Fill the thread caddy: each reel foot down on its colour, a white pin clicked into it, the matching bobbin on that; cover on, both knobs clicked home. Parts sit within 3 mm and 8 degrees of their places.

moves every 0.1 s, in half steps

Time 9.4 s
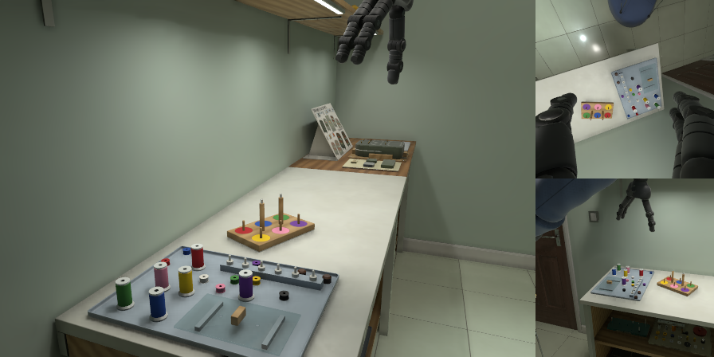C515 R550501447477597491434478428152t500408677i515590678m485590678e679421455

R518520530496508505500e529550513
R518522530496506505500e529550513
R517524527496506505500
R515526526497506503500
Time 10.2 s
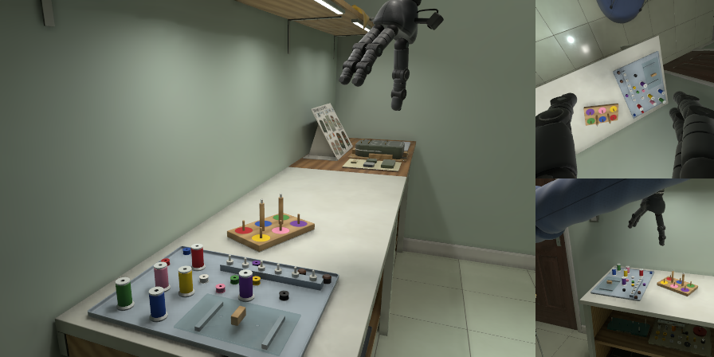C515 R555513459470594484431467436152t500408677i515590678m485590678e689441460

R504536517495504502500e511554514
R501536513494502504500e510556513
R500536511495500502500e509554515
R498538510495502502500e503552514
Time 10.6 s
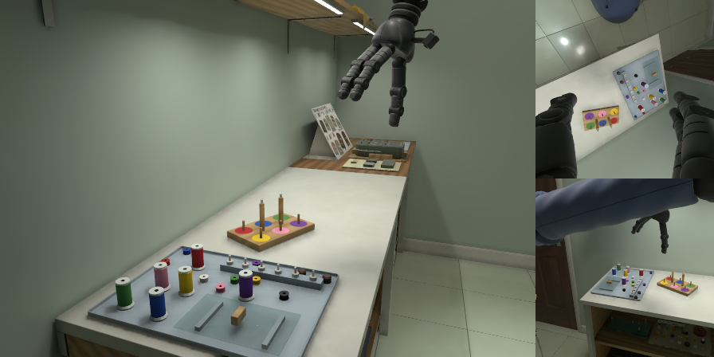C515 R556522462468593480430463439152t500408677i515590678m485590678e691453464

R495540507495502502500e501550513
R492540503495500502500e498552514
R490540502496498500500e491546516
R487540501496498500500e488550517
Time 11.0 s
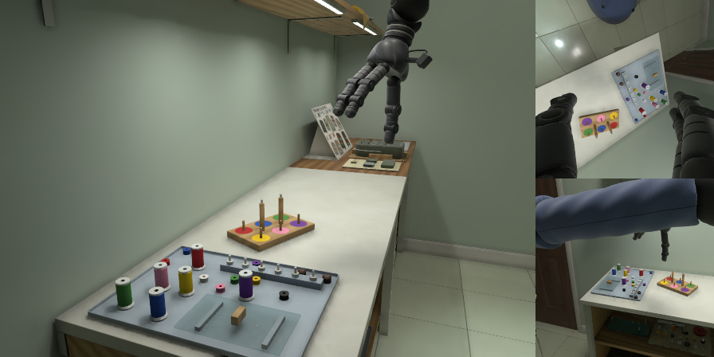C515 R554531464467591476431459440152t500408677i515590678m485590678e689464467

R485540500496498500500e486548516
R482540496497498501500e487544514
R481540494497496501500e485538513
R479538493497496501500e481538513
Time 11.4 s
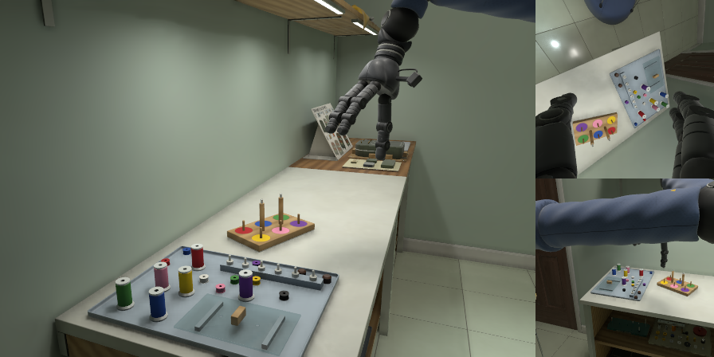C515 R550540464467590472433457440152t500408677i515590678m485590678e686474470

R477536492496496500500e478536515
R476536490496496498500e471536516
R474536489498494499500e469532515
R473534488500494500500e469530515
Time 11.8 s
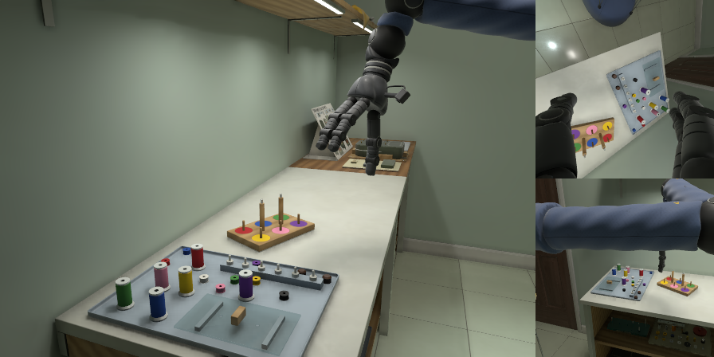C515 R544548462468589469435455439152t500408677i515590678m485590678e679481474

R473530486500494500500e468526512
R472530485500494500500
R472530485501492498500
R470528484501492498500
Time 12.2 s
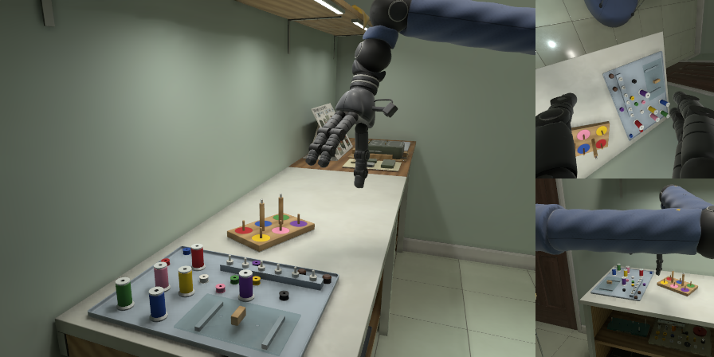C515 R538555460471590467438456435152t500408677i515590678m485590678e672487477

R470526484501492498500
R472522485501492498500
R472522485503492497500
R473520486503492497500
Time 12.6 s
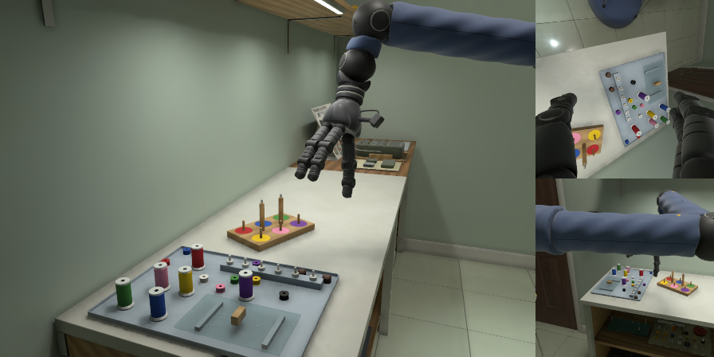C515 R533560458474590466441457432152t500408677i515590678m485590678e662492480

R473518486503492497500e462500512
R473516486503492497500
R471516487505492498500
R473518488506492496500
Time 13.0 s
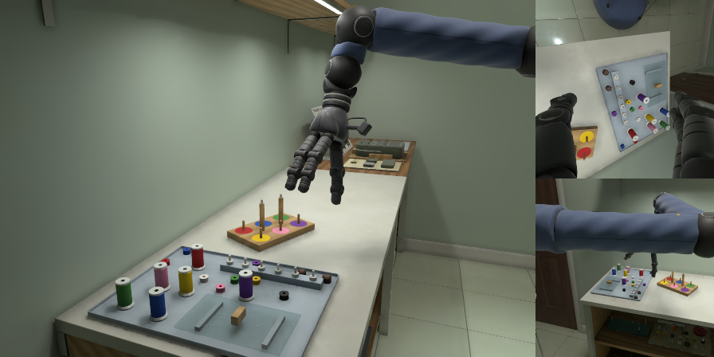C515 R526565455478592467444460427152t500408677i515590678m485590678e653493482

R475512491506492496500e461486509
R477508492508492497500
R475506491508490497500
R475506493508490497500
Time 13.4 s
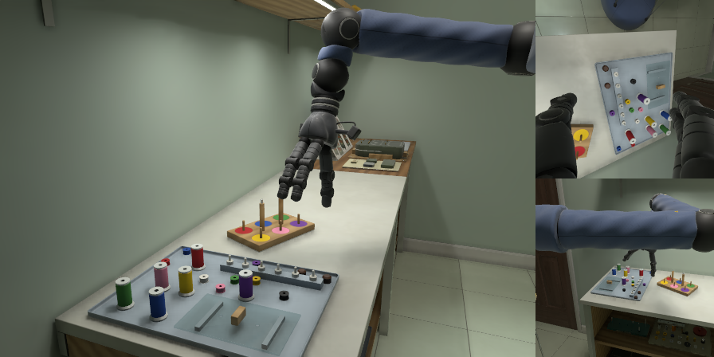C515 R521568454482594469448465422152t500408677i515590678m485590678e645492483

R478508495508492497500
R483504499509494495500e467464505
R483502499509494495500e464446502
R482500501509492495500e462448503
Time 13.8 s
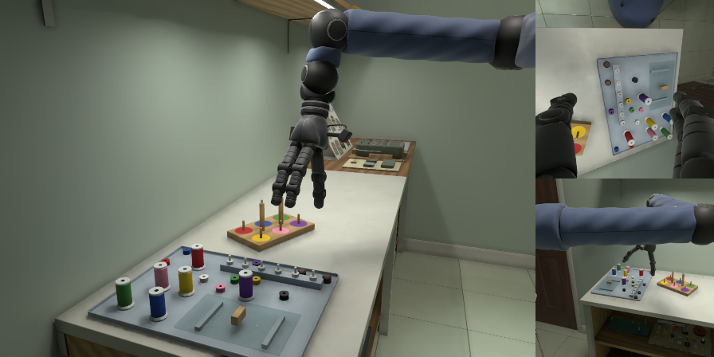C515 R518569454485595472450469419152t500408677i515590678m485590678e638488484

R481500503511492496500e461456500
R482496505511492496500e466470503
R489498504511494496500e470480500
R489496504508494497500e474478500
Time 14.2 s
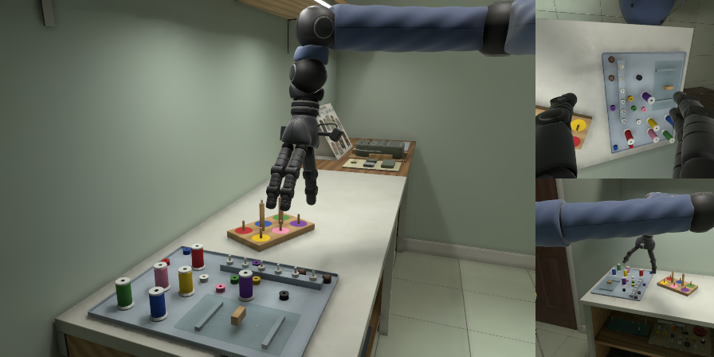C515 R515570456490597479454476414152t500408677i515590678m485590678e631481484

R490498507508496497500e470482498
R490492509508496497500e472482499
R490492507511496496500e470478498
R493496506511496496500e475480498
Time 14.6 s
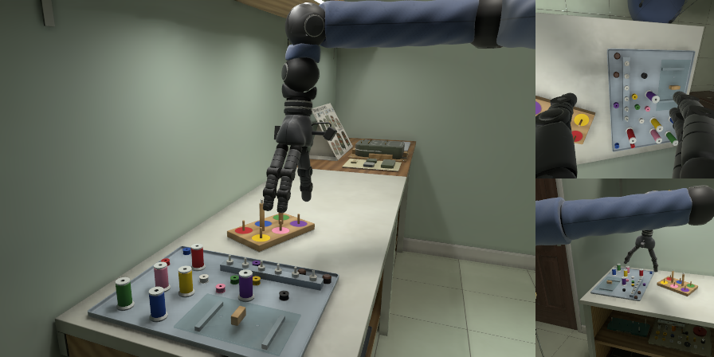C515 R512569458493598484456483412152t500408677i515590678m485590678e625477484

R494490508510496498500e484478497
R493490510508496497500e479478497
R496492509508496497500e484480497
R496490509508496497500e484480497
